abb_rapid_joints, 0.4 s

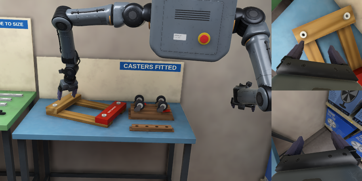R joints -45 14 -3 124 24 -33 -168, 315 -356 159, 71 -28 -65, -34 -94 4, 94. L joints -6 88 -47 86 -19 -15 -49, 307 688 120, 28 29 -92, 71 -70 0, 83. Torso joints 606. Base. Camera -1250 47 761, 93 13 -34, 15 -99 5
T_ROB_R: MoveAbsJ [-45.5,14.1,-3.4,124.4,24.2,-33.4,-167.7], vmax, fine, tool0;
T_ROB_R: g_MoveTo 94.0;
T_ROB_L: MoveAbsJ [-5.8,88.0,-47.4,86.2,-19.3,-14.9,-49.3], vmax, fine, tool0;
T_ROB_L: g_MoveTo 83.5;
Set_torso [606.2];
Set_base [0.0,0.0,0.0];

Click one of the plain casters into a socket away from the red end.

T_ROB_L: MoveAbsJ [-5.9,90.8,-47.3,103.6,-18.3,-27.0,-50.0], vmax, fine, tool0;
